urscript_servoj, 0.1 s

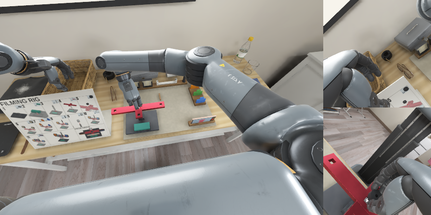R joints 82 12 -80 64 115 -104 -126, 478 53 192, -1 -1 -100, -97 -25 1, 19, tips 17 27 124, 25 62 124, 6 62 125, -14 43 56. L joints 88 108 -88 118 -95 50 -145, 510 300 359, 0 0 -100, -100 1 0, 49, tips 17 -14 123, 27 -80 125, 6 -80 125, -13 -40 67. Torso joints 724. Base. Head -10 58. Camera 118 -11 704, 52 -9 -85, -17 -98 0
servoj([1.4316, 0.2104, -1.3923, 1.1150, 1.9987, -1.8097, -2.1943]) # right
rq_move(206) # right
set_thumb([0.017, 0.027, 0.124]) # right
set_index([0.025, 0.062, 0.124]) # right
set_middle([0.006, 0.062, 0.125]) # right
set_ring([-0.014, 0.043, 0.056]) # right
servoj([1.5408, 1.8795, -1.5357, 2.0611, -1.6536, 0.8742, -2.5355]) # left
rq_move(124) # left
set_thumb([0.017, -0.014, 0.123]) # left
set_index([0.027, -0.080, 0.125]) # left
set_middle([0.006, -0.080, 0.125]) # left
set_ring([-0.013, -0.040, 0.067]) # left
set_torso([0.724])
set_base([0.000, 0.000, 0.0000])
set_head([-0.1745, 1.0169])

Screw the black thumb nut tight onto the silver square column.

servoj([1.4236, 0.2066, -1.3961, 1.1101, 1.9909, -1.8046, -2.1997]) # right
rq_move(246) # right
set_thumb([0.019, 0.046, 0.118]) # right
set_index([0.025, 0.055, 0.122]) # right
set_middle([0.006, 0.051, 0.120]) # right
set_ring([-0.013, 0.042, 0.057]) # right
rq_move(123) # left
set_index([0.026, -0.080, 0.125]) # left
set_base([0.000, 0.000, 0.0002])
set_head([-0.1755, 1.0145])
